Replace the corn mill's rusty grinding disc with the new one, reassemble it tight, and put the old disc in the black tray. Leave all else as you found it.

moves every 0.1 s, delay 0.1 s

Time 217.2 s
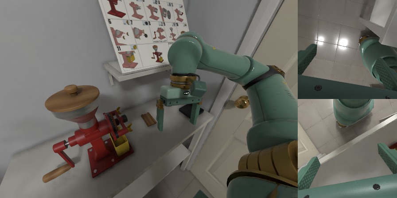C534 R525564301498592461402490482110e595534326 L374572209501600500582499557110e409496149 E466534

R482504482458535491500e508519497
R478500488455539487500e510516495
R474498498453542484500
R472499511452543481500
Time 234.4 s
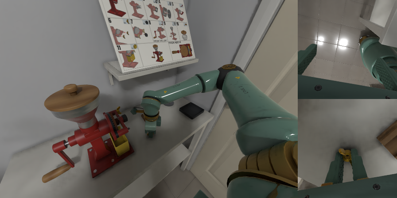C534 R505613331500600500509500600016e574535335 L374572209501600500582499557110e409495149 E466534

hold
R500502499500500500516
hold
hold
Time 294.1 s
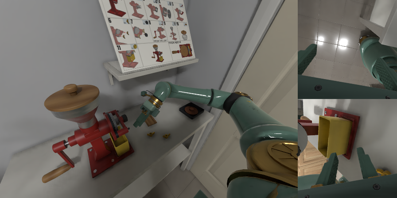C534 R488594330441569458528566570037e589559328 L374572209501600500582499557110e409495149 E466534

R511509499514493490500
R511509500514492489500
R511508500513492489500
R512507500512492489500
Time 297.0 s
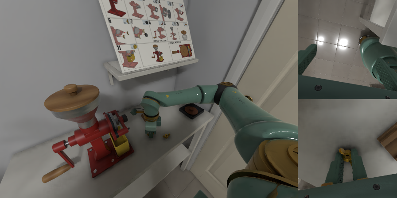C534 R505613331501600500506500600016e577552334 L374572209501600500582499557110e409495149 E466534

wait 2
R500488499
R500477499499500501500
R496478496496497506500
R492486492493494511500
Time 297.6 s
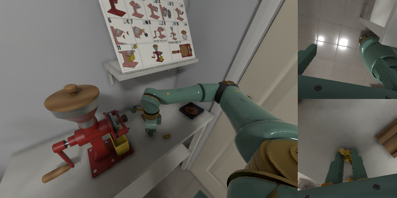C534 R505608331500600499506501600016e578549334 L374572209501600500582499557110e409495149 E466534

R490493490491493514500
R490495491491493516500
R490495491491493516500
R490494490491493516500
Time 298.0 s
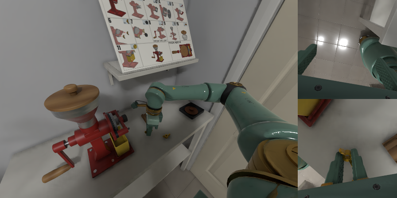C534 R501604327482597487495512599016e584551332 L374572209501600500582499557110e409495149 E466534

R490493490492493517500e516504492
R491492491492493517500e516503492
R491491491493493517500e515504492
R492490491493494517500e513503492
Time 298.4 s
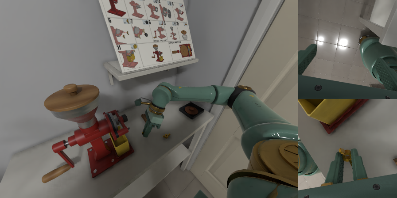C534 R497601323461588473481521596016e590553328 L374572209501600500582499557110e409495149 E466534

R493488492493494518500
R493487493493494518500
R494486493494495518500
R495486493494495518500
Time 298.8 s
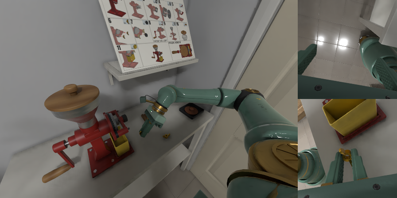C534 R493596319442570459464523591016e596555324 L374572209501600500582499557110e409495149 E466534

R496485494495495518500
R496484495495496518500
R497483495495496519500
R498482496495497519500
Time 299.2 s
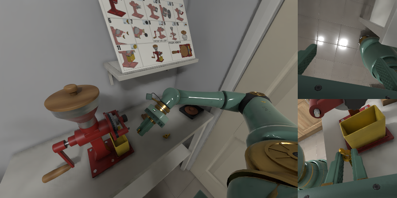C534 R492590317430552451454519587016e599556322 L374572209501600500582499557110e409495149 E466534

R499482497495497519500
R501482497495497519500
R502481497495498519500
R502480498496498519500
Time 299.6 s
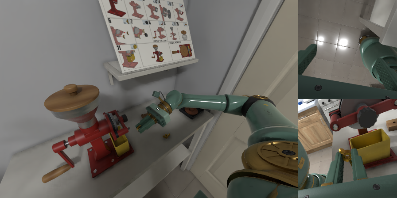C534 R491581316420524445445510583016e602559319 L374572209501600500582499557110e409495149 E466534

R501481498496499518500
R499483496496499516500
R492489492498500511500
R487495490499500505500
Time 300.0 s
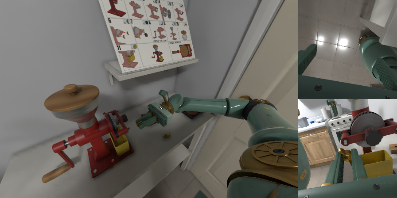C534 R491574315418501443443501582016e602563318 L374572209501600500582499557110e409495149 E466534

R490498492
hold
hold
hold
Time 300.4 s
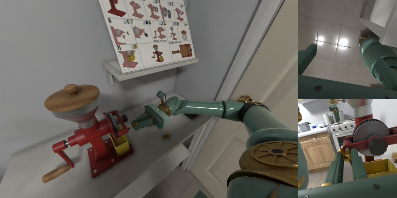C534 R488573312418499443443500582016e600564319 L374572209501600500582499557110e409495149 E466534

R500500500
hold
R500500500
hold
R500500500
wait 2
R497500497
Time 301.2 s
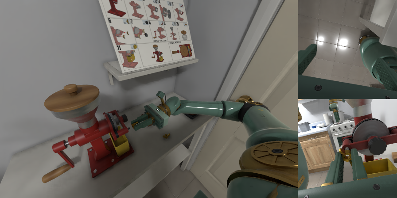C534 R488573312418499443443500582016e600564319 L374572209501600500582499557110e409495149 E466534

R494500495
R494500495e496500503
R495500496
R495499496
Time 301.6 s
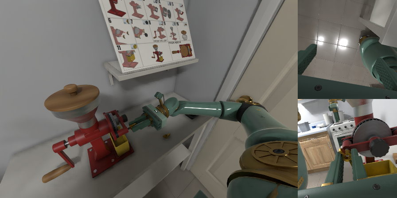C534 R485574311418499443443500582016e599565320 L374572209501600500582499557110e409495149 E466534

R495500496497500498500
R496500497481500487500
R498500499464500475500
R498501499456500469500
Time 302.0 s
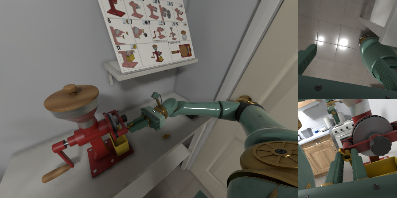C534 R484573310418499443444522580016e597565321 L374572209501600500582500557110e408495149 E466534

R498501499454500468500
R498501499454499468500
R498501499454499467500e498490505
R498501499454499467500
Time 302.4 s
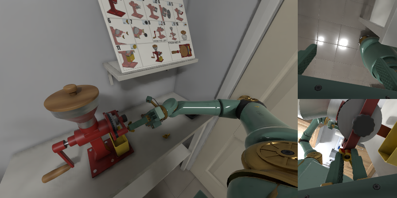C534 R484573310418499443476591533016e597561322 L374572209501600500582500557110e408495149 E466534

R498501500458500469500
R500501501473500480500
R503501503
hold
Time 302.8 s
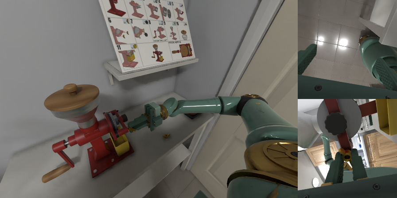C534 R484573310418499443504600493016e598559323 L374572209501600500582499557110e409495149 E466534

R503501503
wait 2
R503501503500500500515
R503501503500500500514
hold
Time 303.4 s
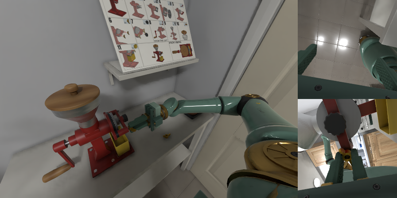C534 R485573310418499443504600493016e598559323 L374572209501600500582499557110e409495149 E466534

hold
hold
hold
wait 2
R501500500
